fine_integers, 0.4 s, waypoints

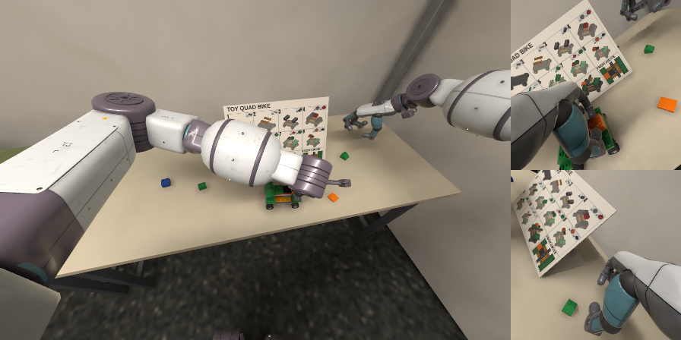R 860 -369 127, 0 -1 -100, 65 76 -1, 26, tips 24 26 133, 25 90 135, 9 54 92. L 581 -95 67, -2 -2 -100, -98 -18 2, 13, tips 25 -34 133, 27 -80 135, 9 -56 79. Base. Head 6 51. Camera 218 8 605, 63 7 -77, 11 -99 0
86040,-36890,12687,10839,29401,-138,2567,2445,2607,13315,2508,8995,13489,896,5432,9241,58056,-9529,6667,23906,-19927,-42,1350,2490,-3399,13316,2677,-8010,13520,899,-5569,7881,0,0,0,1093,8854

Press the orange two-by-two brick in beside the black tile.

86049,-36903,12678,10839,29404,-138,2559,2466,2576,13361,2510,8998,13485,897,5434,9253,57965,-9551,7066,23900,-19929,-61,0,2562,-4626,12869,2887,-6598,12859,901,-5579,7883,0,0,2,1089,8854
